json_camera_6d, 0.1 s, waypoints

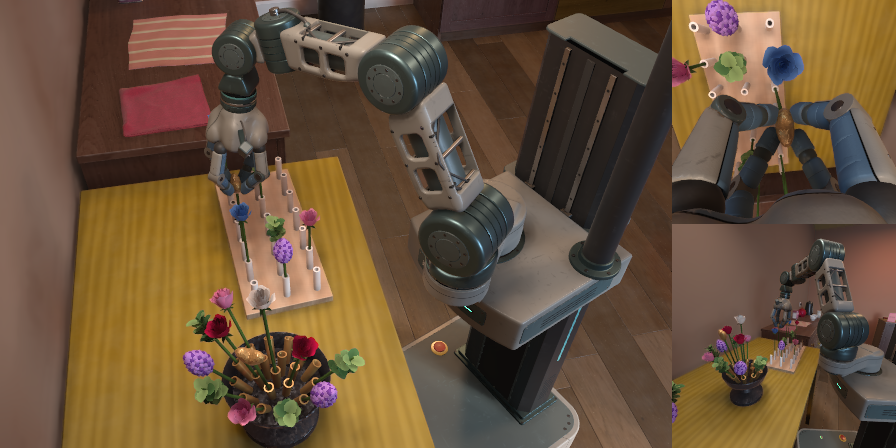R -180 -77 1226, -11 76 64, -84 -41 34, 20, tips 0 -19 157, 21 0 157, 0 21 157, -17 0 157. Base. Camera 1847, 0 -70 -71
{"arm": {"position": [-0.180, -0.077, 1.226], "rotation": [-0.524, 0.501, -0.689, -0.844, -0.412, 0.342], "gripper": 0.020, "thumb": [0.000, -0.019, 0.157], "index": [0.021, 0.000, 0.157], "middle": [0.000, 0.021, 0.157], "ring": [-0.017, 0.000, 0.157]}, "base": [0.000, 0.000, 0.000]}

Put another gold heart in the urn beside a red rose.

{"arm": {"position": [-0.180, -0.113, 1.189], "rotation": [-0.512, 0.507, -0.694, -0.852, -0.405, 0.333], "gripper": 0.007, "thumb": [0.000, -0.010, 0.153], "index": [0.007, 0.000, 0.150], "middle": [0.000, 0.007, 0.150], "ring": [-0.002, 0.000, 0.150]}, "base": [0.000, 0.000, -0.001]}
